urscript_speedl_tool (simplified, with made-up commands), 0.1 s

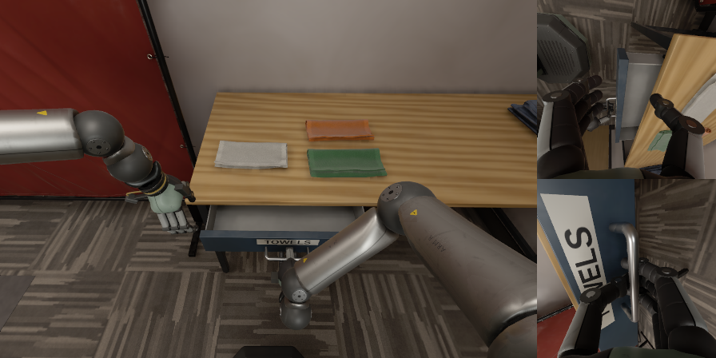R 67 758 331, 1 54 84, 0 84 -54, 0, tips 0 4 139, 23 2 143, 0 13 147, -23 1 143. L -217 548 357, 20 97 15, -1 -15 99, 69, tips 0 44 145, 23 -43 147, 0 -43 147, -23 -43 147. Base. Head 0 49. Camera 1442, 0 75 66, 100 0 0

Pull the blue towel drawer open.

right: speedl(in_tool([0.000, 0.064, -0.097, 0.00, 0.00, 0.00]), a=5)
right: rq_move(255)
right: set_thumb([0.000, 0.000, 0.000])
right: set_index([0.000, 0.000, 0.000])
right: set_middle([0.000, 0.000, 0.000])
right: set_ring([0.000, 0.000, 0.000])
left: speedl(in_tool([0.000, 0.000, 0.000, 0.00, 0.00, 0.00]), a=5)
left: rq_move(113)
left: set_thumb([0.000, 0.000, 0.000])
left: set_index([0.000, 0.000, 0.000])
left: set_middle([0.000, 0.000, 0.000])
left: set_ring([0.000, 0.000, 0.000])
set_base([0.000, 0.000, 0.00])
set_head([0.00, 0.00])
